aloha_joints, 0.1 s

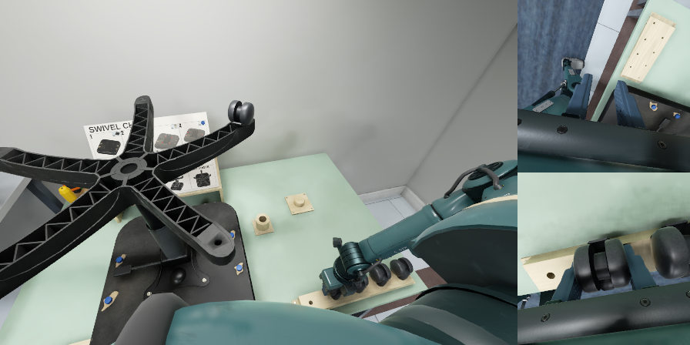R joints 50 62 -120 102 -140 37 -100, 233 -336 44, 0 1 -100, -15 -99 -1, 48. L joints 46 121 -78 131 90 -56 -78, 198 473 336, 0 0 -100, 100 0 0, 30. Torso joints 433. Base. Head -22 44. Camera 105 -31 765, 67 -28 -69, -38 -92 0
[0.803, 2.116, -1.355, 2.278, 1.566, -0.978, -1.363, 0.27, 0.879, 1.087, -2.089, 1.781, -2.446, 0.653, -1.749, 0.43, 0.433, 0.000, 0.000, 0.000, -0.391, 0.763]

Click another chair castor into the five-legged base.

[0.804, 2.116, -1.355, 2.278, 1.566, -0.977, -1.364, 0.27, 0.895, 1.110, -2.088, 1.815, -2.441, 0.672, -1.757, 0.34, 0.433, 0.000, 0.000, 0.000, -0.389, 0.764]
